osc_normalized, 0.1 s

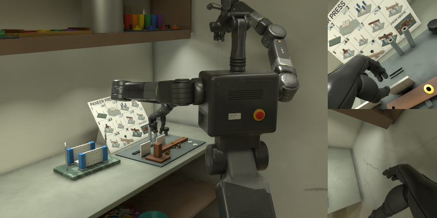R 567 -115 1407, 0 0 -100, 100 0 0, 96, tips 15 -12 123, 21 106 124, 4 106 125, -13 107 122, -28 104 102. L 467 250 930, 0 1 -100, -72 -69 0, 17, tips 15 -31 124, 24 -62 125, 7 -63 125, -10 -41 66, -21 -39 59. Base. Camera -1399 559 1515, 96 -18 -24, -18 -98 -1

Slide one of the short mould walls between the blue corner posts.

[0.000, 0.000, 0.000, 0.000, 0.000, 0.000, -1.00, 0.000, 0.000, 0.000, 0.000, 0.000, 0.000, 0.000, 0.000, 0.000, 0.000, 0.000, 0.000, 0.000, 0.000, 0.000, -0.002, -0.012, -0.013, 0.000, 0.000, 0.000, 0.65, 0.000, 0.000, 0.000, 0.000, 0.000, 0.000, 0.000, 0.000, 0.000, 0.000, 0.000, 0.000, 0.000, 0.000, 0.000, 0.000, 0.000, 0.000]
